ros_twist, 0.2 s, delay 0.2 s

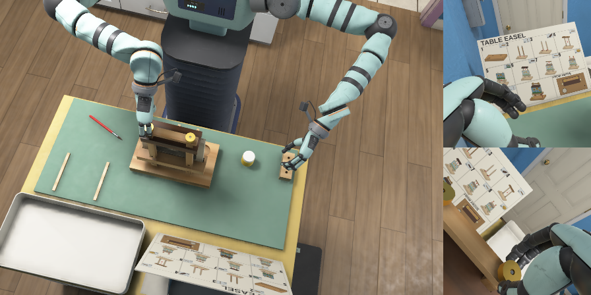R 543 -55 320, 1 0 -100, 100 8 1, 21, tips 11 22 104, 20 55 105, 5 56 105. L 493 351 221, 19 -58 -79, -98 -15 -13, 34, tips 12 -16 104, 20 -62 105, 6 -63 105. Base. Camera 999 161 1312, -41 -1 -91, -21 97 9

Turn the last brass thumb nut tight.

right_twist: {linear: {x: -0.002, y: -0.001, z: -0.003}, angular: {x: 0.00, y: 0.00, z: -0.31}}
right_gripper: {position: 0.006}
right_thumb: {thumb_x: 0.004, thumb_y: 0.013, thumb_z: -0.003}
right_index: {index_x: -0.003, index_y: -0.007, index_z: -0.002}
right_middle: {middle_x: 0.000, middle_y: 0.000, middle_z: 0.000}
left_twist: {linear: {x: 0.000, y: 0.000, z: 0.000}, angular: {x: 0.00, y: 0.00, z: 0.00}}
left_gripper: {position: 0.035}
left_thumb: {thumb_x: 0.000, thumb_y: 0.000, thumb_z: 0.000}
left_index: {index_x: 0.000, index_y: 0.000, index_z: 0.000}
left_middle: {middle_x: 0.000, middle_y: 0.000, middle_z: 0.000}
cmd_vel: {linear: {x: 0.000, y: 0.000}, angular: {z: 0.00}}
